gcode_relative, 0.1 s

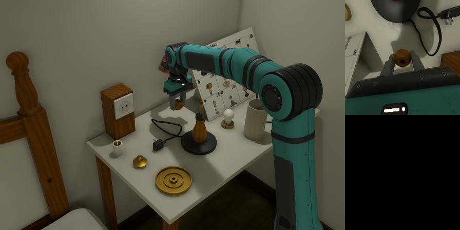R 762 -156 102, 0 0 -100, 1 100 0, 42. Camera -117 668 938, 60 -54 -59, -67 -74 1

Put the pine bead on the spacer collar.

G91 G1 X-13.6 Y2.4 Z19.0 A0.0 B0.0 C0.0 S31.7
